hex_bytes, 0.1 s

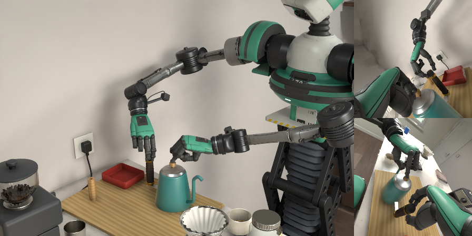R -106 650 1322, 1 100 1, 26 1 -97, 29, tips 15 25 125, 24 69 126, 6 68 125, -10 41 62, -22 40 57. L -16 639 1251, -65 76 4, 76 65 -5, 0, tips 21 -44 80, 17 -51 125, 6 -44 75, -10 -40 66, -22 -39 60. Base. Camera 811, 0 37 93, 100 1 0

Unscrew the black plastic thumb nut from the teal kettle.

8057F47F68047EE9F4B198008008008008008008008008008007EC80D800800800800800800800800800FFF800800800800800800800800800800800800800800800800800800
